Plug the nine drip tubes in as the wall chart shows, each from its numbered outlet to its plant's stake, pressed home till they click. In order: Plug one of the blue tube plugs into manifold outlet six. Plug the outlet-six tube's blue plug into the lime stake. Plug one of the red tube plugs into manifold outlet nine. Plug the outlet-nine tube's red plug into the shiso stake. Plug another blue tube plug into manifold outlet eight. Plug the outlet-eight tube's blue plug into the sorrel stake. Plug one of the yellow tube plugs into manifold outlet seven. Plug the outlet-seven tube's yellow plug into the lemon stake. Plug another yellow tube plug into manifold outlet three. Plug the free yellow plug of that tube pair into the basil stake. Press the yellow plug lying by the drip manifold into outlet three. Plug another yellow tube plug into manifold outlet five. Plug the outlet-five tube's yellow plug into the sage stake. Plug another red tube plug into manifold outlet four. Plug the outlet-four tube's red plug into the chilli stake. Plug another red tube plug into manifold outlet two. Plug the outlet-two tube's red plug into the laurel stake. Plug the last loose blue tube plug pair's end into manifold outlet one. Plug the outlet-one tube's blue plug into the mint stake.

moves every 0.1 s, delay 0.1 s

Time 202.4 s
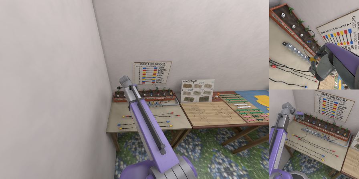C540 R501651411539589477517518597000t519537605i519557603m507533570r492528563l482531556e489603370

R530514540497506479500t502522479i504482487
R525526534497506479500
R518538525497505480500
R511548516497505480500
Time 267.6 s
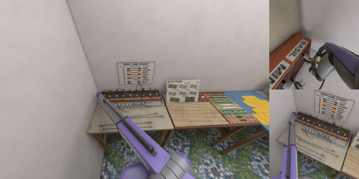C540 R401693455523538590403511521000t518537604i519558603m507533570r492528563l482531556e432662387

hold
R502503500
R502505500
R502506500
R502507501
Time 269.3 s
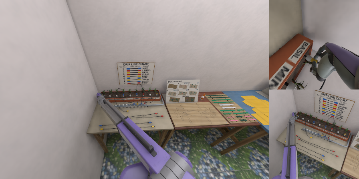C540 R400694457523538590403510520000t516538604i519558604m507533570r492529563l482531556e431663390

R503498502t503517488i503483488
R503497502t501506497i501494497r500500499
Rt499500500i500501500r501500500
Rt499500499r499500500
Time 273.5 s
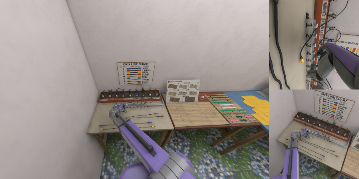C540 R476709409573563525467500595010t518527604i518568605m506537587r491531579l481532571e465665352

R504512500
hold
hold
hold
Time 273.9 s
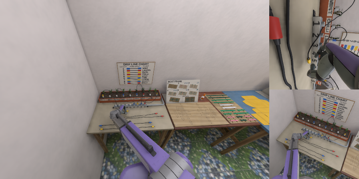C540 R477715409573564524469500595010t518527604i518568605m506537587r491531579l481532571e466670353

hold
hold
R501500500
hold
hold
R501499500
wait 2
R507504502500501500500t499497500i499503500
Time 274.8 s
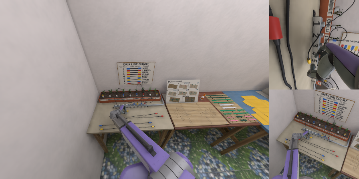C540 R477715409573564524469500595010t518527604i518568605m506537587r491531579l481532571e466670353

R513509504t499496500i499504500
R515513505
R512514504
R508513502499501500500
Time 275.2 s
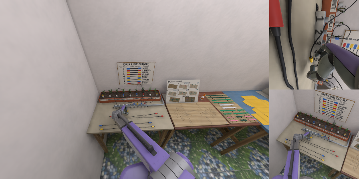C540 R481719411573564523470500595015t517524604i517572606m506537587r491531579l481532571e468673354

R505510501
R503505500
R502502500
hold
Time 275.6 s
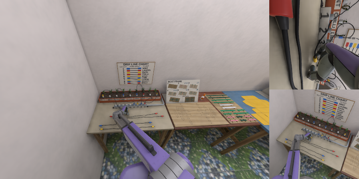C540 R483722411573564522471500596016t517524604i517572605m506537587r491531579l481532571e469676356

hold
Rt501503500i501497500
Rt501505500i501495500
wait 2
Rt501502500i501495500
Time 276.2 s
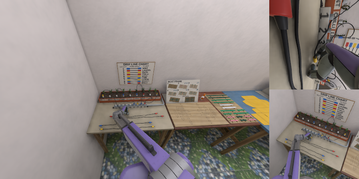C540 R482722411573564522471500596011t517528604i517570605m506537587r491531579l481532571e469676356

hold
Rt501502500i501495499
Rt500502500i501495499
Rt500502500i501495499
Rt500502500i501495499
hold
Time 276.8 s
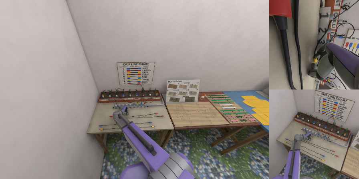C540 R482722411573564522471500596007t517531604i517568605m506537587r491531579l481532571e469676356

Rt501502500i501495499
hold
Rt500502500i501495499
Rt500502500i501495499
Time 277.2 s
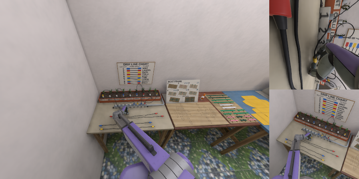C540 R482722411573564522471500596004t517532604i518567605m506537587r491531579l481532571e469676356

Rt500502500
Rt500502500i501495499
Rt500502500
Ri501495499
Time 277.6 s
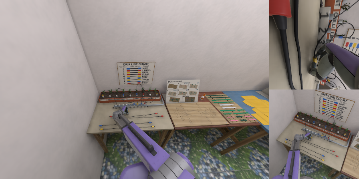C540 R482722411573564522471500596001t517535604i518565605m506537587r491531579l481532571e469676356

Rt501502500
Ri501495499
Rt500502500
Rt500501500i500499500
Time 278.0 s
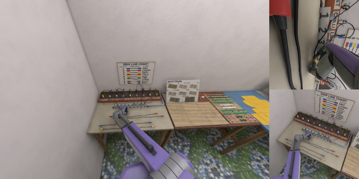C540 R482722411573564522471500596000t517536604i518564605m506537587r491531579l481532571e469676356

Rt501505496i502492496m500499498r500500497l501500499
Rt502514491i503483490m500498496r500499496l502499496
Rt503519486i505478484m500498496r500499496
Ri503480486m500498496r500499496l502499496
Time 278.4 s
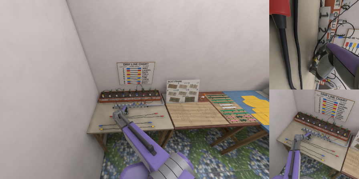C540 R482721414573564522471500596000t517538603i521560603m506535583r492530576l483531567e469675358

Rt504520486i502481487m500498496r500499496l502500496
Ri503481488m500499496r500499496l501500496
Rt504521485m500499496r500499496l501499496
R502502499500500500500m500499496r500499496l500499496
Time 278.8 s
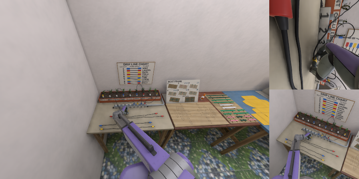C540 R482721413573564522471500596000t517538604i519560603m507533579r492529571l483531562e469675358

Rm500499496r500499496
Rm500499496r500499496l500500498
R502501500t504520484m500499496r500500496l501501498
R502498500
R502494500m500500497r500500497l500501499
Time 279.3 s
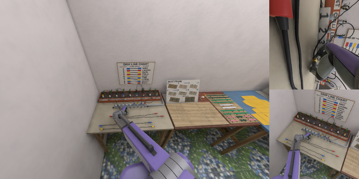C540 R482721413573564523471500596000t517538604i519560603m507532574r492528567l483530558e469675358

R502489499
R501485499500500501500t503518487i503485491m500501498r500500497l500500499
R501480500501502503500t503513490i502489494m500500497r500500496l500500498
R501476501502504506500t502510493i501493497
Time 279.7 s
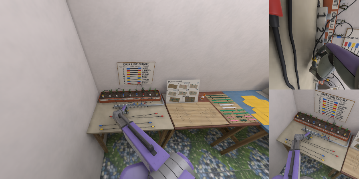C540 R483719411573565522471500596000t517538604i519560603m507532571r492528565l483531557e470673355

R502469501503507510500m500500499r500500498l501500500
R502462501504509513500i500492496l501500502
R502456501504510515500
R502454501505511516500
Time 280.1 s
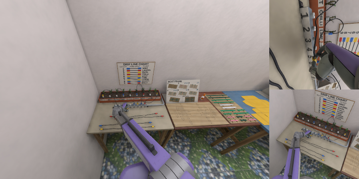C540 R483708411567572519479494598000t518537604i519561604m507532569r492528563l483531555e471662355

R501453501505512517500m500500501
R501453502505512517500
R501453502505512517500t502512492i502490495
R501453503505512517500t502515490i502487493r499501500
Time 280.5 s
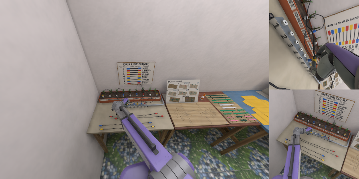C540 R482690412551585515497485599000t518537604i519561604m507532569r492528563l483531556e474645356

R500452503505512517500t502512492i502490495r499501499
R499454504505511517500t502511493i502491496
R498454505505512517500t502514491i502489494r500500499
R497454507505512517500t502513491
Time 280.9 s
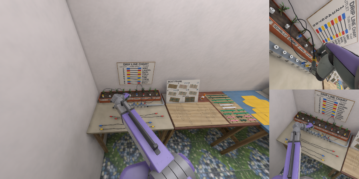C540 R481673413533593514516480597000t518537604i519560604m507532570r492529564l483531556e477629357

R493455510505512517500t502511493i502492496
R489460512505512517500t501510493
R483473518505512517500
R479488522505512517500t501513492i501490495
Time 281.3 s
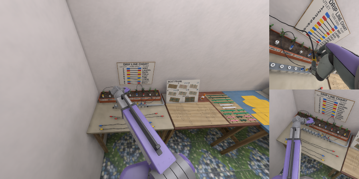C540 R477656417513598516536480591000t518537603i519561604m507532570r492529564l483531556e477614360

R479509522505511517500t502515490i501487493
R483526517506511517500t503517488i503485491
R489538512506511517500t503519487i503484490
R493543508505512518500t503521484i504482488
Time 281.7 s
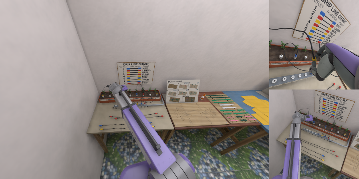C540 R469658425494597522554485583000t518537603i519560604m507532570r492529564l483531556e473615367

R496545505505512518500i504482487
R498545502505512518500t504523482i504480486
R500545501505511517500
R501546500505511517500
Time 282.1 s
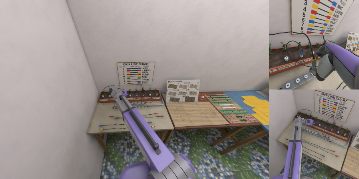C540 R465675428476592531569494572000t517537604i519560604m507532570r492529564l483531556e473630368

R501546500505512517500
R501545499505512517500
R502542499504511516500
R502538498504509514500
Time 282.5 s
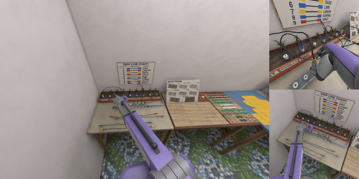C540 R464693429462582542579506560000t517538604i519560604m507532570r492529564l483531556e476647367

R502530498502506509500
R502523499501503504500
R502512499t504522483i504482489
R501505499t504518487i503486492r500500498
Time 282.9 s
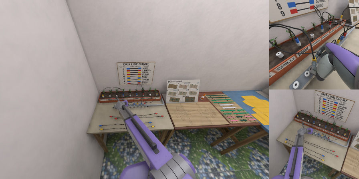C540 R465705429455575548583515553000t517538604i519560604m507532570r492529564l483531556e477658366

Rt503514490i502490495m500500499l500500499
Rt502512491i501492496
R501498500l500500501
Ri502491496
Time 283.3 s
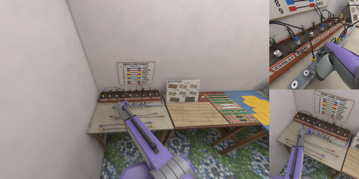C540 R465707428455575548583515553000t518537604i519560604m507532569r492529563l483531555e477660366

R501499500500500501500
R501498500
hold
hold
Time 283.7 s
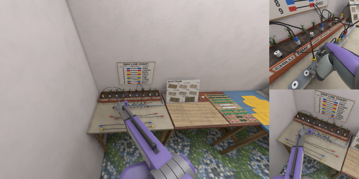C540 R465707429455575548583516553000t518537603i519561605m507532569r492529563l483531556e477660366

hold
R501502498503500496500
R501504497505499492500
R501505497505499493500
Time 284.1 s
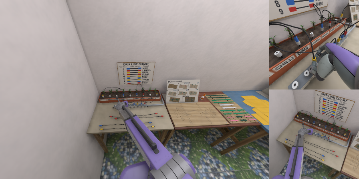C540 R465707428457575550583512554000t518538603i519561605m507532569r492529563l482531556e476661365

R501505499
R501505500
R501505500
R501504499t502513492i501489494m500500501r499500500l501500501
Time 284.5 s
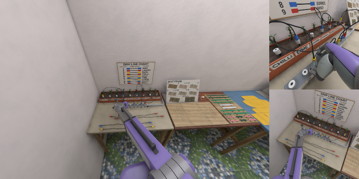C540 R465709428460576552583506555000t518537603i519561605m507532569r492529563l482531556e475663364

Rt503515490i502487492
Rt503518489i503485491
Rt503520487i503483490
Rt503522485i502481488
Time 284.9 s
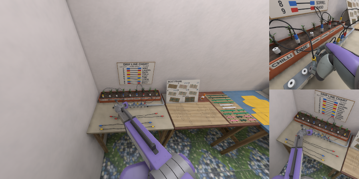C540 R465710428460575552583506555000t519537603i521560604m507532570r492529563l483531556e475664364

Rt503524482i504481487
hold
R501502500i504481487
R502504501
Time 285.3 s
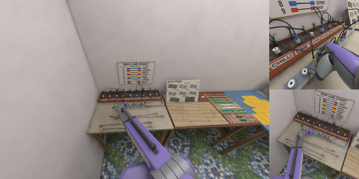C540 R465710428460575552583506555000t519537604i519559604m507532570r492529563l483531556e475664364

R502506501
R501508501
R501510501
R501511502
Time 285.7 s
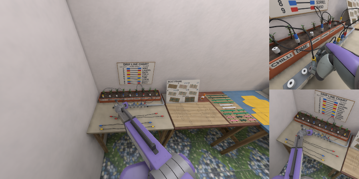C540 R464710431460575552583506555000t520537604i519559603m507532570r492529563l483531556e475664367

R500510502
R500507501t501523483i504481486
hold
hold
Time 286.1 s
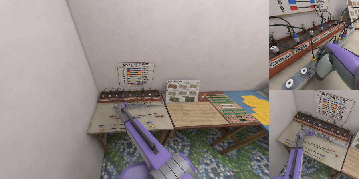C540 R464711431460575552583506555000t520537604i519559603m507532570r492529563l483531556e474665367

R500502502
R500498502t500518488i503485490
Rt500507496i501495497
R500499501t501500500i500501500l501500500
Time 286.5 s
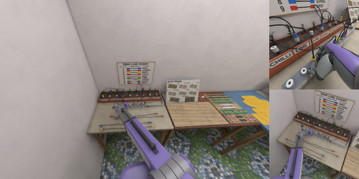C540 R464711431460576552583506555000t520537604i519559602m507532570r492529563l483531556e475665367

Rt501499500l499500500
Rl500500501
Rt501498500i500500499l501500500
Rt501496501i500502500l501500500
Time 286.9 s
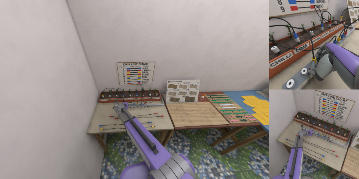C540 R465711428460575552583506555000t520535604i519561603m507532570r492529563l482531556e475666364

Rt499492500i499507501m500500504r500500503l500500502
Rt498491500i498510502m500501506r500501507l500500508
Rt498494500i499506502m500503510r500501505l500501510
Rt498498499m500504510r500502509l501501505
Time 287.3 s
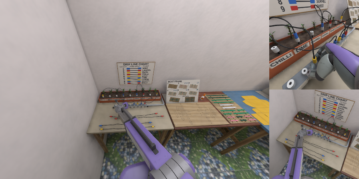C540 R465712429460576552583506555010t519526604i518569604m507533574r492529568l482531561e475666364

Rm500503509l501500505
Rt499501500m500501506r500501506l500501505
Rm499501504l500501506
Rl500501502
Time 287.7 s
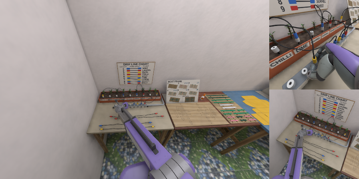C540 R465712429460576552583506555012t517526604i518570605m507536585r492531576l482531568e475666364

Rl500501502
Rm500500501
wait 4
R501500499
hold
hold
hold
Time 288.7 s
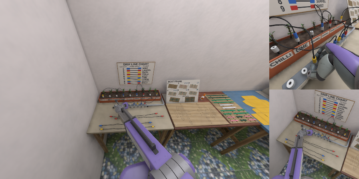C540 R465712428460576552583506555012t517526604i518570605m506536587r492531578l482532570e475666364

R504488496
R507475492t500501500i500499500
R509459489t500502499i500498499
R507450487500499500500t501506498i501494498m500499497r500500497l501499498
R498453480499492498500t500500499i500499500m500501500r499500500l500500501
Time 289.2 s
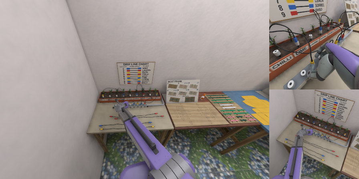C540 R467704426460576552583506555011t517527604i518569605m506536587r492531578l482532570e477659361

R487462471499485496500t500504499i500496499m500500498r500500499l501500499
R476477461499480494500t500498501i499502501m500501502r500500501l500501502
R469489454499479494500t500498501
R466499451499478494500
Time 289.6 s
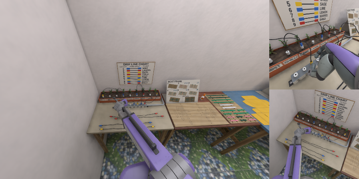C540 R462689416456578544574503567006t518530603i518566604m506536585r492531577l482532569e479646352

R464503451498478495500
R463507454498478495500
R460509457498479495500
R459513459498478495500
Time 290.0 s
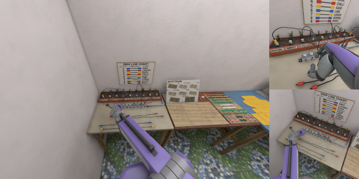C540 R448690397452583530552500585010t518528604i518568605m506537587r492531578l482533570e476645337

R458516459498478495500
R460520458498478495500
R463523456498479494500
R469527455498479495500
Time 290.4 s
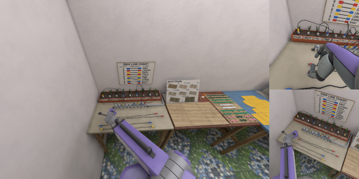C540 R432696380452587515527498596010t518528604i518568605m506537587r492531578l482533570e469648328

R476530456498480495500
R484531462498483496500
R491529469498487497500
R498524478
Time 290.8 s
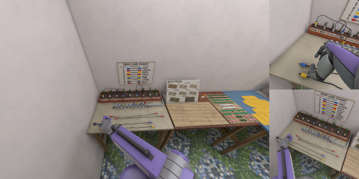C540 R422707363457590502501498600010t518528604i518568605m506537587r492531578l482533570e465655320

R503519486499497500500
R503511493
R502505497
hold
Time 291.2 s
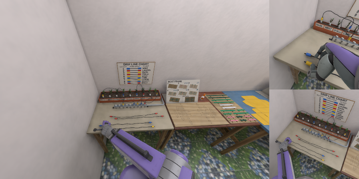C540 R421714359458591498495500600010t518528604i518568605m506537587r492531578l482533570e466660318

hold
hold
R497506501
R493513501
R492517501
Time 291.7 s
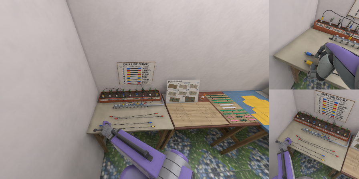C540 R420716359458591498495500600010t518528604i518568605m506537587r492531578l482533570e464662319

R494516500500500499500
R497514500
R499511500
R500506500
